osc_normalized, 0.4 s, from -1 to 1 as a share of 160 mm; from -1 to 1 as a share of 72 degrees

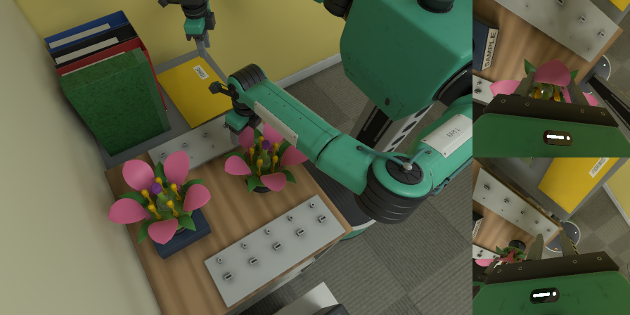R 517 -341 1087, -8 4 -100, -63 -77 2, 34. L 538 -73 990, 1 -4 -100, -94 -34 0, 68. Base. Camera 799 349 1716, -24 -43 -87, -87 50 -1

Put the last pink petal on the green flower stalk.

[0.000, 0.000, 0.000, 0.000, 0.000, 0.000, 0.38, -0.003, -0.001, -0.046, 0.000, 0.000, 0.000, -0.06, 0.000, 0.000, 0.000]
